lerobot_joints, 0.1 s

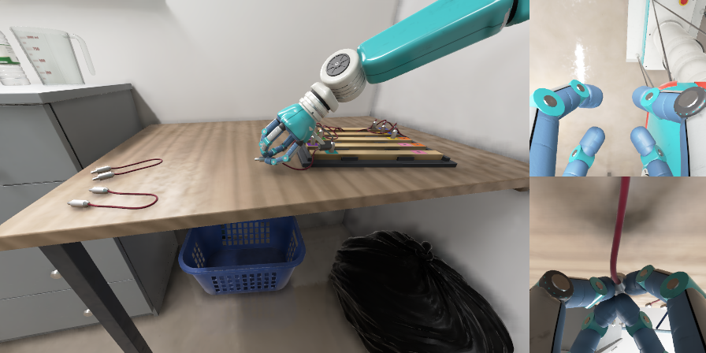R joints 85 53 -99 86 136 -29 -106, 556 -124 42, 18 66 -73, -62 65 43, 1, tips 0 -11 120, 14 0 121, 0 3 115, -5 0 116. L joints 150 92 -111 134 -39 93 18, 232 280 309, -17 0 -99, 70 -71 -12, 34, tips 0 24 123, 24 0 123, 0 -24 123, -24 0 123. Torso joints 367. Base. Head -14 29. Camera 166 -23 205, 85 -22 -48, -25 -97 0
{"right_j1.pos": 85.3, "right_j2.pos": 53.1, "right_j3.pos": -99.0, "right_j4.pos": 86.0, "right_j5.pos": 135.6, "right_j6.pos": -28.5, "right_j7.pos": -106.4, "right_grip.pos": 1, "right_thumb_x.pos": 0.0, "right_thumb_y.pos": -10.8, "right_thumb_z.pos": 119.6, "right_index_x.pos": 13.7, "right_index_y.pos": 0.0, "right_index_z.pos": 121.2, "right_middle_x.pos": 0.0, "right_middle_y.pos": 3.4, "right_middle_z.pos": 115.4, "right_ring_x.pos": -5.4, "right_ring_y.pos": 0.0, "right_ring_z.pos": 115.8, "left_j1.pos": 150.0, "left_j2.pos": 92.1, "left_j3.pos": -111.5, "left_j4.pos": 134.3, "left_j5.pos": -39.4, "left_j6.pos": 93.3, "left_j7.pos": 18.0, "left_grip.pos": 27, "left_thumb_x.pos": 0.0, "left_thumb_y.pos": 23.7, "left_thumb_z.pos": 123.2, "left_index_x.pos": 24.0, "left_index_y.pos": 0.0, "left_index_z.pos": 123.4, "left_middle_x.pos": 0.0, "left_middle_y.pos": -23.7, "left_middle_z.pos": 123.1, "left_ring_x.pos": -23.6, "left_ring_y.pos": 0.0, "left_ring_z.pos": 123.2, "t1.pos": 367.1, "forward.pos": 0.0, "left.pos": 0.0, "turn_left.pos": 0.0, "pan.pos": -14.4, "tilt.pos": 28.5}

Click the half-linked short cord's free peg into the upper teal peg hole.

{"right_j1.pos": 95.2, "right_j2.pos": 56.6, "right_j3.pos": -105.6, "right_j4.pos": 92.3, "right_j5.pos": 126.8, "right_j6.pos": -27.3, "right_j7.pos": -104.2, "right_grip.pos": 0, "right_thumb_x.pos": 0.0, "right_thumb_y.pos": 17.2, "right_thumb_z.pos": 93.6, "right_index_x.pos": -27.7, "right_index_y.pos": 0.0, "right_index_z.pos": 75.0, "right_middle_x.pos": 0.0, "right_middle_y.pos": -26.6, "right_middle_z.pos": 82.4, "right_ring_x.pos": 25.6, "right_ring_y.pos": 0.0, "right_ring_z.pos": 82.8, "left_j1.pos": 150.0, "left_j2.pos": 92.2, "left_j3.pos": -111.5, "left_j4.pos": 134.4, "left_j5.pos": -39.4, "left_j6.pos": 93.2, "left_j7.pos": 18.0, "left_grip.pos": 27, "left_thumb_x.pos": 0.0, "left_thumb_y.pos": 24.2, "left_thumb_z.pos": 123.0, "left_index_x.pos": 24.0, "left_index_y.pos": 0.0, "left_index_z.pos": 123.6, "left_middle_x.pos": 0.0, "left_middle_y.pos": -23.4, "left_middle_z.pos": 123.4, "left_ring_x.pos": -24.2, "left_ring_y.pos": 0.0, "left_ring_z.pos": 123.9, "t1.pos": 367.4, "forward.pos": -0.1, "left.pos": 0.0, "turn_left.pos": 0.0, "pan.pos": -14.4, "tilt.pos": 28.5}
